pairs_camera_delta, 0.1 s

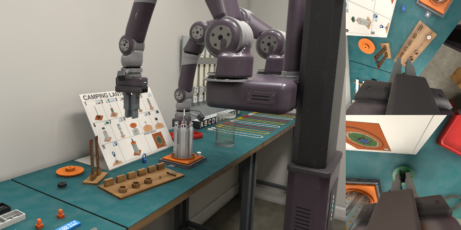R 44 131 1423, -1 99 17, 34 -16 93, 14. L -137 -3 1052, -3 98 18, 92 9 -37, 14. Base. Camera 407, 2 -98 -18

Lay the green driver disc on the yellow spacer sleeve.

R: position x=+0 y=-29 z=-11 rotation rx=+0.0 ry=-0.2 rz=-0.1 grip=-14 | L: position x=+0 y=+0 z=+0 | base forward=+0 left=+0 turn_left=+0.0
